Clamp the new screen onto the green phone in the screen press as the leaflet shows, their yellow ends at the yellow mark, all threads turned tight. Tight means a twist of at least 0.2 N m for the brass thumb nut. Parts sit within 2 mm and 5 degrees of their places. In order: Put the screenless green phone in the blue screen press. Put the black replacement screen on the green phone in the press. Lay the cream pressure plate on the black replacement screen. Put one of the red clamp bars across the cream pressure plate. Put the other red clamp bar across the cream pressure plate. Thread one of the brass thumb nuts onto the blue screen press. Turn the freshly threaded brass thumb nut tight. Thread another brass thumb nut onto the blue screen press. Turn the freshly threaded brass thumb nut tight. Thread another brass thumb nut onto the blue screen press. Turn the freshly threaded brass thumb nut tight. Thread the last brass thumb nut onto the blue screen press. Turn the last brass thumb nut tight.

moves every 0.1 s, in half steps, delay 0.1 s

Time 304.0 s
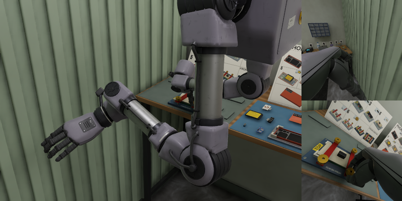C527 R552674582499600500578501563019t514529624i522564625m505563624r488543556l472540551e592615506 L437637450442578522562526574096t515512623i526395624m505394625r484394622l460398603e534611394

R499500502499604497500t499500500i500500501m500500501
R500498500499566497500t499499500i500500501m500500501
Rt500499500i500501500m500501500
R501502498498490499500t500499500
R500500500498468499500t500497500i500503499m500503499
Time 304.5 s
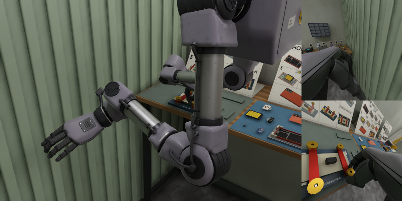C527 R552674582500600501600500510023t514527624i522566626m505565625r488543556l472540551e580613520 L437637450442578522562526574096t515512623i526395624m505394625r484394622l460398603e534611394

R500500500500436500500t501493500i501506500m500506500r500499503l500499502
R501502498500408500500t501495500m500506501r500498506l500499504
R502502496500392500500t501497500r500497507l500499504
R501500498500390500500i500501500r500499506l500499505
R499498502502392501500r500500504l500499504
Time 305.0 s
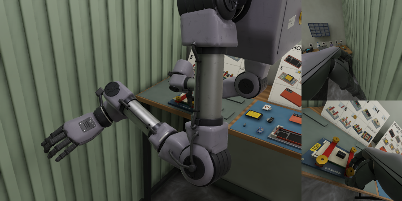C527 R552674582500600499568501573035t514522624i523572625m505571625r489540562l473539555e590615508 L437637450442579522562526574096t515512623i526395624m505394625r484394622l460398603e534611394

R502500501502390501500r500500503l500499504
R503500499501388503500l500499502
R502498501501390503500
R499498502501392503500
R500498500501392503500
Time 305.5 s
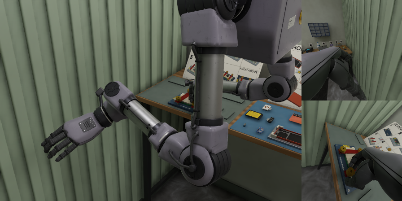C527 R552674582501600500485501599035t515522624i523572625m505572625r489540566l473538559e612614500 L437637450442579522563526574096t515512623i526395624m505394625r484394622l460398603e534611394

R502498501499392502500
R501498503499390502500
R499498502499390502500
R500498500499390502500
R500498500497390501500
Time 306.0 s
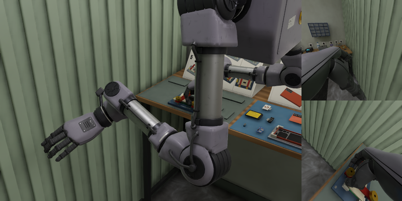C527 R553675582501600501406501533035t515522624i523572625m505572625r489540566l473538559e632610518 L437637450442579522563526574096t515512623i526395624m505394625r484394622l460398603e534611394

R499498502496390500500
R498496504496390500500
R499496502497388501500
R500496500497388501500
R498498499496392500500t500502500i500498500m500498500
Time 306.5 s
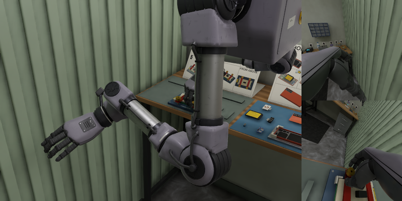C527 R553675582501600502415502447035t515522624i523572625m505572625r489540566l473538559e626606542 L437637450442578522562526574096t515512623i526395624m505394625r484394622l460398603e534611394

R497498501496390498500t500505500i500495500m500495500
R497498501499396497500
R498496499497434497500t500504500i500495500m500495500
R499498497497476497500t500504500i500495500m500495500
Rt500504500
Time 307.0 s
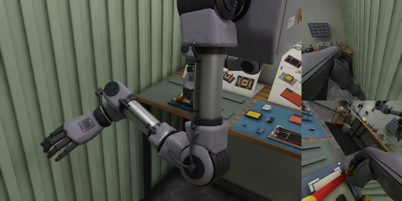C527 R552674582499600500487500401025t515526624i522566625m505566625r489540566l473538559e601608546 L437637450442578522562526574096t515512623i526395624m505394625r484394622l460398603e534611394

Rt501503499i500499499m500499499
R500500500500502500500t502511497i500496498m500496498r500500498l500500499
R500500500500514500500t502518494i499492497m500493496r500500497l500500497
R502500501500532500500t502520494i499491498m500492497
R503500499500564500500t502520494i499490497m500492497r500500497
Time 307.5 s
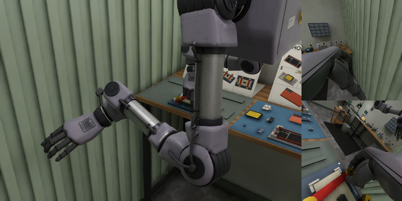C527 R552674582500600500481500402019t514529624i522564625m505563624r489540564l473538557e601608547 L437637450442578522562526574096t515512623i526395624m505394625r484394622l460398603e534611394

R501500498500592500500t503519494r500500497l500500498
R501500498500608500500i499489497l500500498
R501500498499610502500t504519494r500500497l500500498
R501500498501610503500l500501498
R501500498501610503500r500501497l500501498
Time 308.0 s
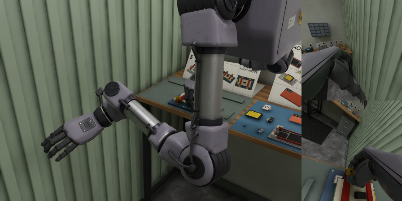C527 R552674582501600500413501450019t513530624i522564625m505562624r489540559l473538554e624606543 L437637450442579522563526574096t515512623i526395624m505394625r484394622l460398603e534611394

R501500498501612503500t504517495i499490497m500493498l500501498
R501500498501612503500
R499500497502610501500t504516495i499491497m500494498r500501499l500501499
R499500497502608501500t503515496m500495498l500501499
R499500497502612501500i499491498r500501499
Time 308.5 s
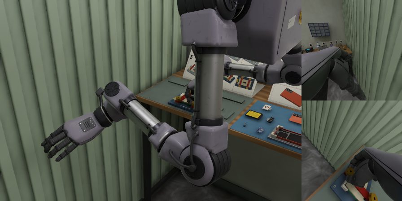C527 R553674582501600499411501545019t515529624i522564625m505562625r488541557l472539552e633609521 L437637450442579522563526574096t515512623i526395624m505394625r484394622l460398603e534611394

R497500497502612501500t503514496r500501499l500501499
R497500497503610499500r500501499
R496500498503610499500i499491497m500495498
R496500498503610499500t502513496i499492497m500496498
R496500500501610498500t502512497m500496499
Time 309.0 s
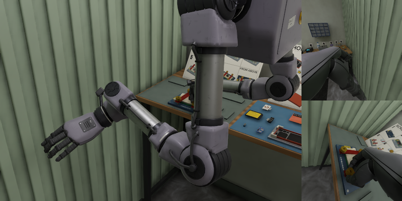C527 R553674582499600500490500600019t515529624i522564625m505562624r488543556l472540551e615614501 L437637450442578522562526574096t515512623i526395624m505394625r484394622l460398603e534611394

R496500500501610498500
R497500501501610498500t503515496i499491498m500495498
R497500501501608498500t504516495m500494498
R497500501500612500500t503512497i499493499m500496499
R497500501500612500500t501504499i500498499m500499500
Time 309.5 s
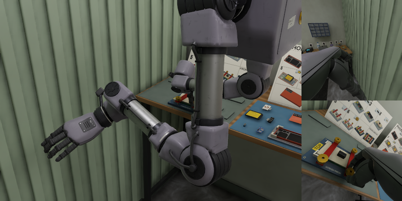C527 R552674582499600500577500563019t514529624i522564625m505562625r488543556l472540551e592615506 L437637450442578522562526574096t515512623i526395624m505394625r484394622l460398603e534611394

R499498502499604497500t500499500i500500499m500501500
R499498502499564497500i500501499
Rt500499500i500501500m500501500
R500500500498492499500t500499500i500501500m500501500
R500500500498468499500t500497500i500503500m500503500
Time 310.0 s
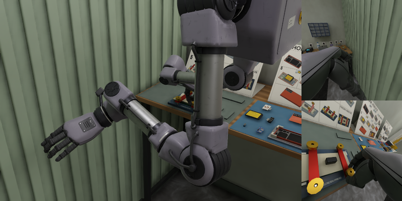C527 R552674582500600501599500510023t513527624i522566625m505564625r488543556l472540551e580613520 L437637450442578522562526574096t515512623i526395624m505394625r484394622l460398603e534611394

R500502500500436500500t501494500i501505500m500508500r500499503l500499502
R501502498500408500500t501495500m500508500r500499505l500499504
R501500498500394500500t501497500m500505500r500499506l500499505
R501500498500392500500t501500500m500501500r500499506l500499505
R500500500502390501500i500501500m500499500r500499505l500499504
